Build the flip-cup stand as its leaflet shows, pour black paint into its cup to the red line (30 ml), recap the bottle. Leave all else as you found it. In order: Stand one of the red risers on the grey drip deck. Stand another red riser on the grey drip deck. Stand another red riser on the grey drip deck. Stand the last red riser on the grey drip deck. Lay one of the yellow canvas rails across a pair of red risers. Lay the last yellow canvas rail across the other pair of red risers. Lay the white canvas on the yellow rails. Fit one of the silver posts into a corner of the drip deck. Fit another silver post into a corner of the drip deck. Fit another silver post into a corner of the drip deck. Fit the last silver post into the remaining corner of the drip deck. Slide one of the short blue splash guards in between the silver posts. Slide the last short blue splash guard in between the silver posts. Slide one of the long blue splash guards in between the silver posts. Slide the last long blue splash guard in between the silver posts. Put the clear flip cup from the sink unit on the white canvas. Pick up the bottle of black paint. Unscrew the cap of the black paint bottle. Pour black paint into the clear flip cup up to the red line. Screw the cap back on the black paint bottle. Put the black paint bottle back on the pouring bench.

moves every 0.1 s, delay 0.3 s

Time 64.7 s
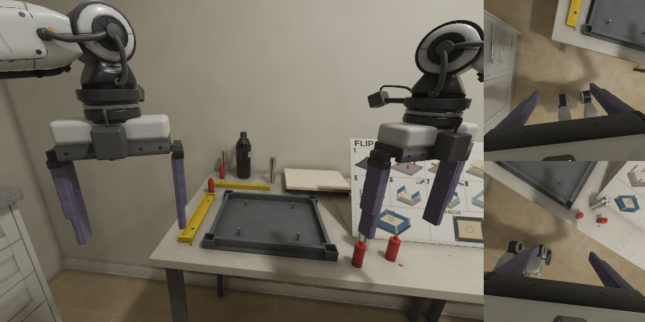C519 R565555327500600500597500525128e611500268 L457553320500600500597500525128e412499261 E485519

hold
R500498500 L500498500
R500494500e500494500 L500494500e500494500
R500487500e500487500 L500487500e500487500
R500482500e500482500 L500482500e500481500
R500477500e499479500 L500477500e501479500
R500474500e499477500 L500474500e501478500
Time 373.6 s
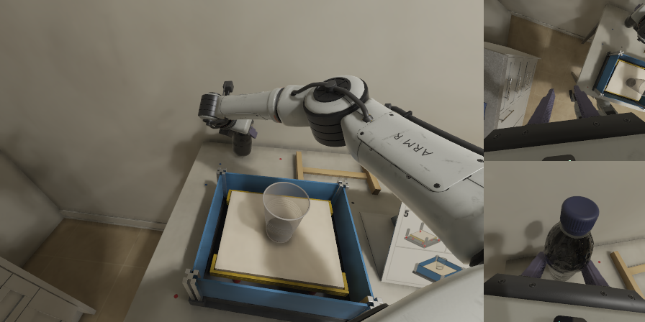C543 R502613412532571563589500455068e534541322 L410531310499600501595500531050e394492241 E477543

hold
hold
hold
hold
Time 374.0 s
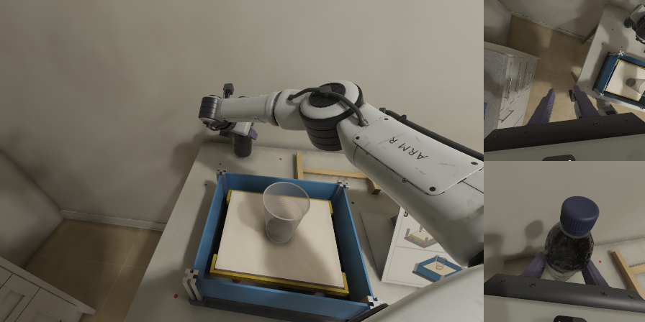C543 R502615412532571563589499455068e533542322 L410531310500600501595500531050e394492242 E477543

hold
R500499499
hold
R500498499
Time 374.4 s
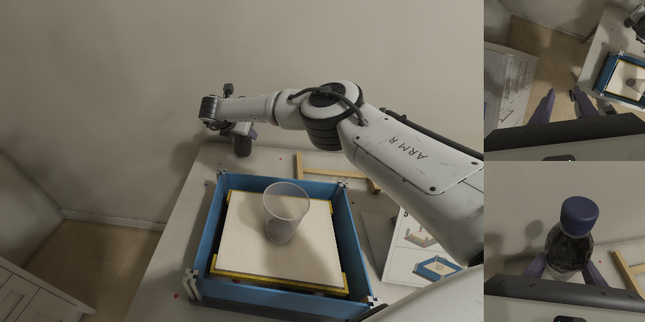C543 R502615412532571563589499455068e533542322 L410531310500600501595500531050e394492242 E477543

hold
hold
R500501500
R500504500
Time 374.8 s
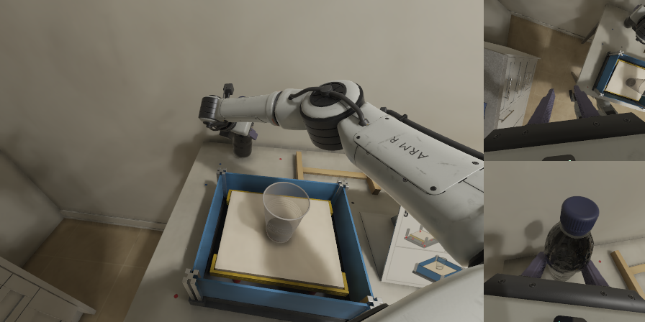C543 R502615411532571563589499455068e533542322 L410531310500600501595500531050e394492242 E477543

R499505499
R499505499
R500504499
R500504500
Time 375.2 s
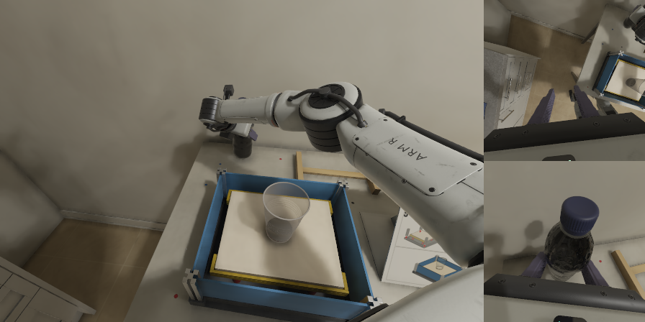C543 R502616412532571563589499455068e533543322 L410531310500600501595500531050e394492242 E477543

R500505500500500501500
R500507499
R500499500500500500500
hold
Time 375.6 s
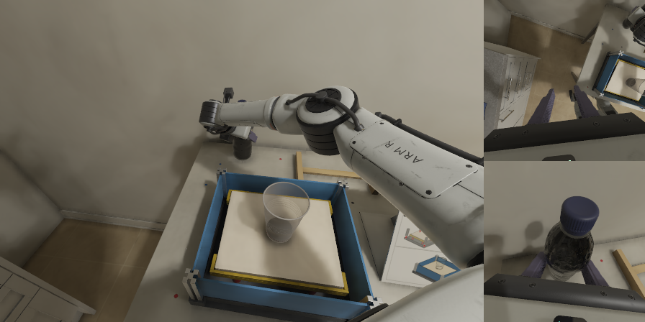C543 R502617412532571563589500454068e532544322 L410531310500600501595500531050e394492242 E477543

hold
hold
hold
hold
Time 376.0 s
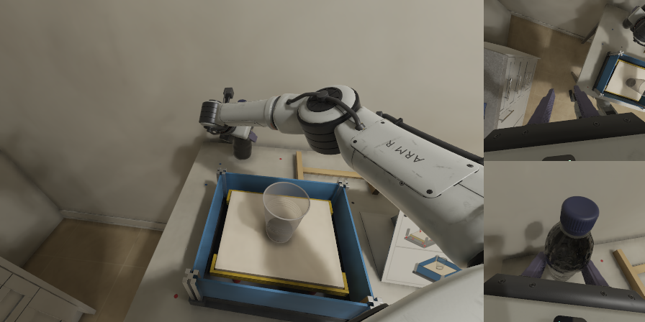C543 R502617412532571563589500455068e532544322 L410531310500600501595500531050e394492241 E477543

R500500499500500500531
hold
hold
hold
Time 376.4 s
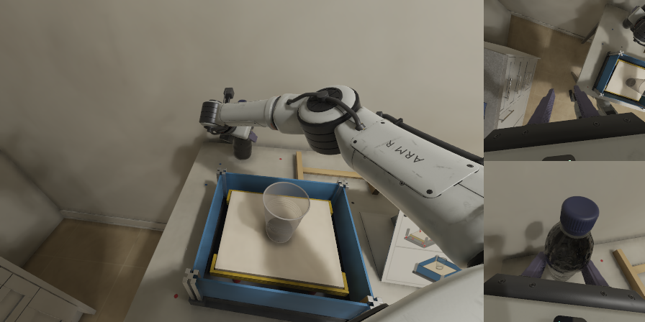C543 R502617412532571563589500454068e532544322 L410531310500600501595500531050e394492242 E477543

hold
hold
R499498497
R496490492
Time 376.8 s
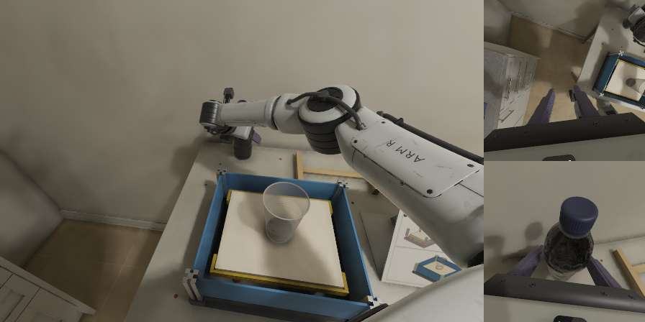C543 R502617412532570563589500454099e532544322 L410531310500600501595500531050e394492242 E477543

R493480486
R489470478
R485463470
R481460464
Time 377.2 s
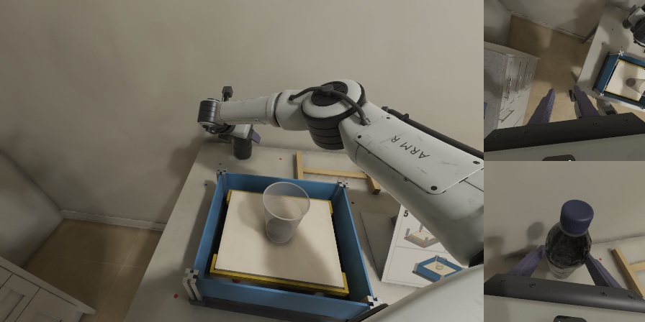C543 R500614409532570563589500455099e533542322 L410531310500600501595500531050e394492242 E477543

R480462463
R480469466
R483477472
R489485481
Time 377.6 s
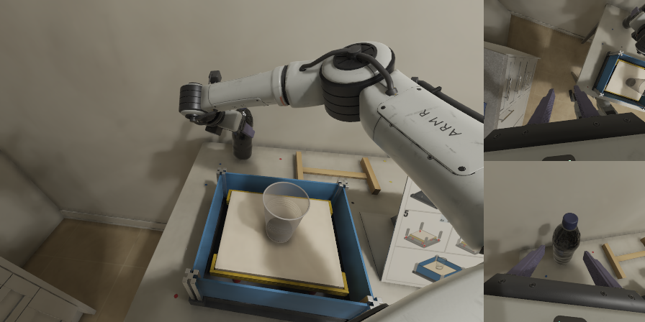C543 R493598396532570564589501455099e537530323 L410531310500600501595500531050e394492242 E477543

R494492489
hold
hold
hold
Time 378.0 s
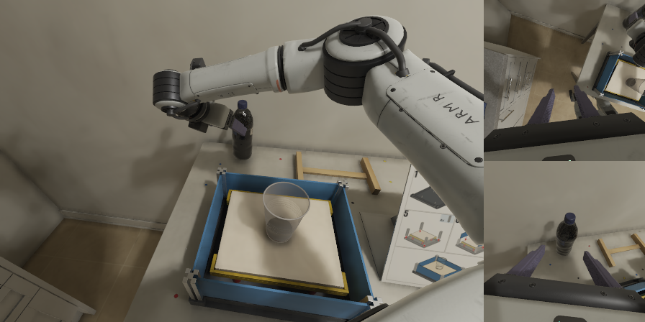C543 R487589385532570563589500455099e535523322 L410531310500600501595500531050e394492242 E477543

hold
hold
hold
hold
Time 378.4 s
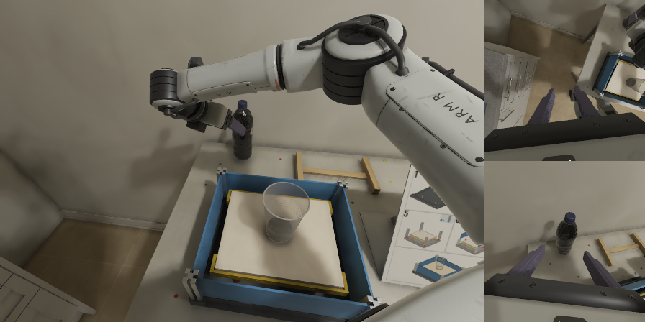C543 R487589385532571563589500454099e535522322 L410531310500600501595500531050e394492242 E477543

R499501501
hold
R500500500
hold
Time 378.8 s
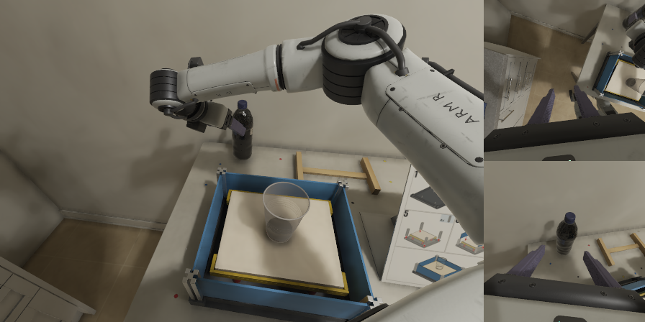C543 R487589385532571563589500454099e535522322 L410531310500600501595500531050e394492242 E477543

hold
hold
hold
hold
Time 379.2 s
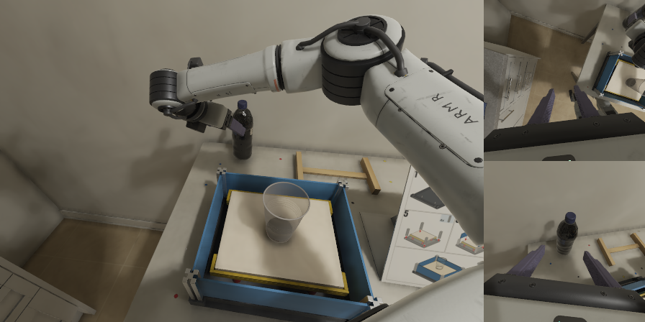C543 R487589385532571563589500454099e535522322 L410531310500600501595500531050e394492242 E477543

hold
hold
hold
hold
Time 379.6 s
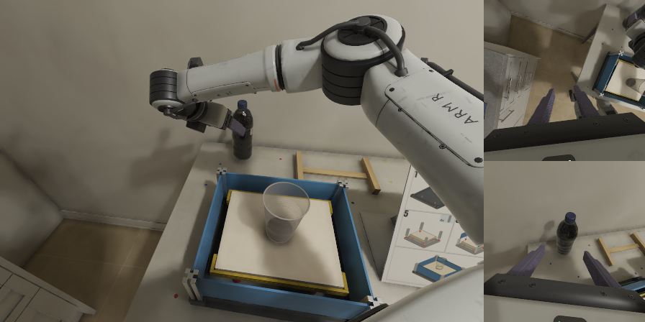C543 R487589385532571563589500454099e535522322 L410531310500600501595500531050e394492242 E477543

hold
hold
hold
hold
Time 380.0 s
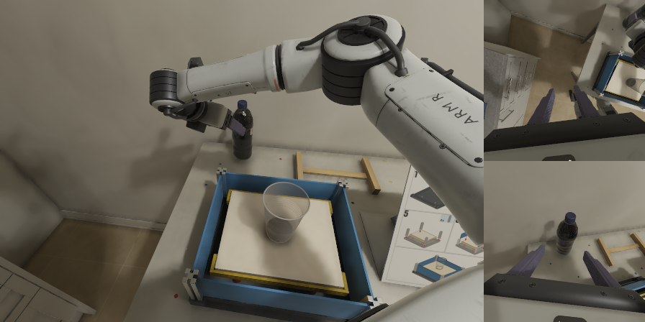C543 R487589385532571563589500454099e535522322 L410531310500600501595500531050e394492242 E477543

hold
hold
hold
hold
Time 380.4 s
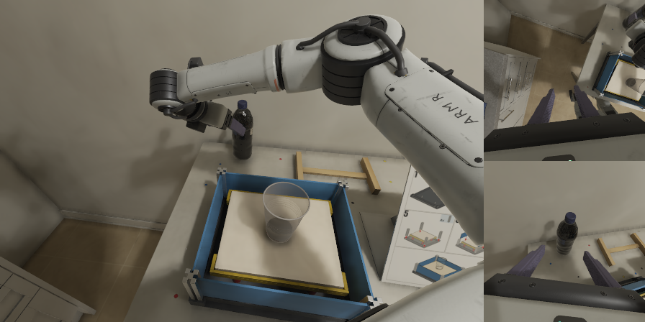C543 R487589385532571563589500454099e535522322 L410531310500600501595500531050e394492242 E477543

done
